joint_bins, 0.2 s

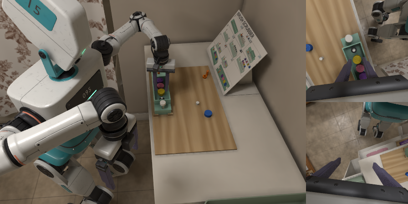R joints 142 37 -113 98 -49 96 -126, 400 -184 284, 0 0 -100, 0 100 0, 128. L joints 69 88 -57 135 -82 99 -24, 294 344 91, 0 0 -100, -95 -30 0, 43. Torso joints 274. Base. Camera 641 -458 926, -30 61 -73, 91 42 -2

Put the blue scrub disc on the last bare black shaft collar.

128 128 128 128 128 128 128 255 129 121 130 121 127 133 128 85 128 128 128 128
